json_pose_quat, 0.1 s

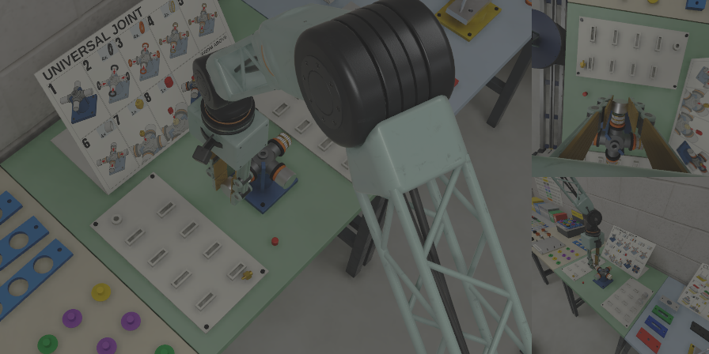R 810 -263 105, 0 0 -100, 100 0 0, 36. Base. Camera 293 255 1359, 33 -40 -86, -74 -68 3
{"arm": {"position": [0.810, -0.263, 0.105], "rotation": [0.000, -0.708, -0.706, -0.001], "gripper": 0.036}, "base": [0.000, 0.000, 0.000]}

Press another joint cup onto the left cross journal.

{"arm": {"position": [0.810, -0.263, 0.106], "rotation": [-0.001, -0.708, -0.706, 0.000], "gripper": 0.027}}
